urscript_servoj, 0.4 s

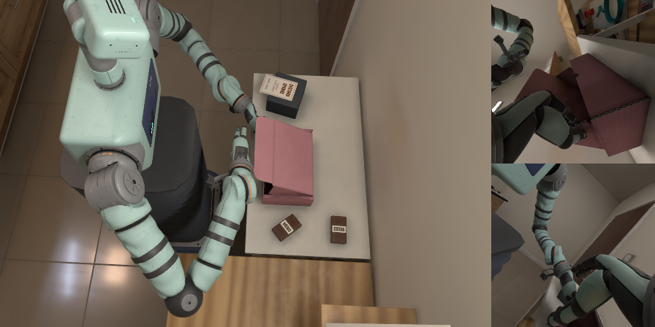R joints 33 52 -45 130 99 -45 -11, 300 -21 183, -7 51 -86, 14 86 50, 75, tips 13 -5 104, 17 83 106, 3 83 106. L joints 10 40 -46 121 -18 -21 -6, 417 73 101, 93 -9 -35, 1 97 -23, 0, tips 12 -24 104, 17 -34 102, 4 -37 104. Torso joints 306. Base. Camera 330 -521 1250, 0 38 -92, 100 2 1
servoj([0.5704, 0.9154, -0.7894, 2.2742, 1.7257, -0.7795, -0.1966]) # right
rq_move(18) # right
set_thumb([0.013, -0.005, 0.104]) # right
set_index([0.017, 0.083, 0.106]) # right
set_middle([0.003, 0.083, 0.106]) # right
servoj([0.1749, 0.7035, -0.8088, 2.1048, -0.3055, -0.3715, -0.1052]) # left
rq_move(255) # left
set_thumb([0.012, -0.024, 0.104]) # left
set_index([0.017, -0.034, 0.102]) # left
set_middle([0.004, -0.037, 0.104]) # left
set_torso([0.306])
set_base([0.000, 0.000, 0.0000])

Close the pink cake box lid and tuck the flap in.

servoj([0.7620, 0.8442, -0.8555, 2.0789, 2.0829, -0.8517, 0.0631]) # right
rq_move(16) # right
set_thumb([0.013, -0.005, 0.105]) # right
set_middle([0.004, 0.083, 0.106]) # right
servoj([0.1741, 0.7029, -0.8076, 2.1035, -0.3061, -0.3679, -0.1043]) # left
set_thumb([0.019, -0.040, 0.099]) # left
set_index([0.016, -0.026, 0.098]) # left
set_middle([0.005, -0.028, 0.098]) # left
set_base([0.000, 0.000, 0.0001])
